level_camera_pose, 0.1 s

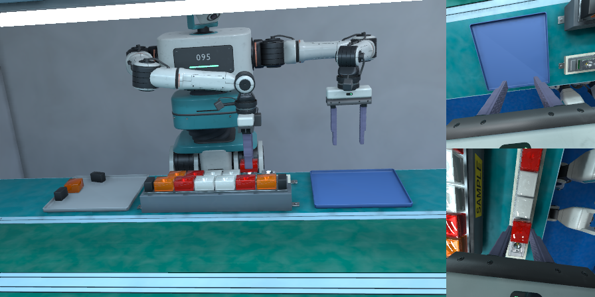R 43 583 1521, 0 100 0, 11 0 99, 45. L 350 520 1489, 1 100 0, -99 1 10, 70. Base. Camera 659, -2 33 94, 100 7 0
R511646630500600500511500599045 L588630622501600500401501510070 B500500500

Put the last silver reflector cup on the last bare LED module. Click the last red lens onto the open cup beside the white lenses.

R511646630500600500511500599035
